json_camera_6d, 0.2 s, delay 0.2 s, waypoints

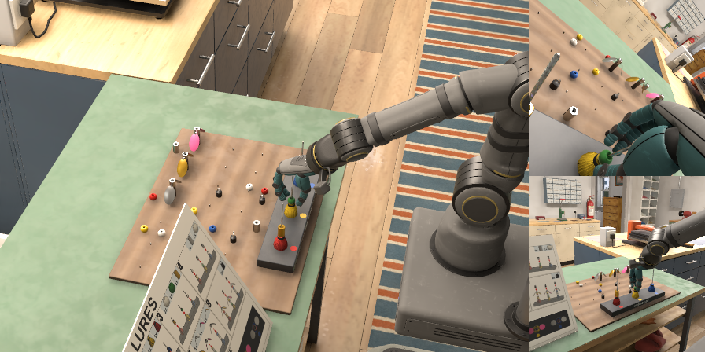R 53 41 1680, -2 74 67, -83 -39 40, 21, tips 13 22 105, 20 55 105, 5 55 105. Base. Camera 1232, 3 -74 -67
{"arm": {"position": [0.053, 0.041, 1.680], "rotation": [-0.554, 0.553, -0.623, -0.832, -0.388, 0.396], "gripper": 0.021, "thumb": [0.013, 0.022, 0.105], "index": [0.020, 0.055, 0.105], "middle": [0.005, 0.055, 0.105]}, "base": [0.000, 0.000, 0.000]}

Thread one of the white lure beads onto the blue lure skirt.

{"arm": {"position": [0.053, 0.027, 1.667], "rotation": [-0.547, 0.555, -0.626, -0.837, -0.384, 0.391], "gripper": 0.023, "thumb": [0.013, 0.022, 0.105], "index": [0.020, 0.056, 0.105], "middle": [0.005, 0.057, 0.105]}, "base": [0.000, 0.000, 0.000]}
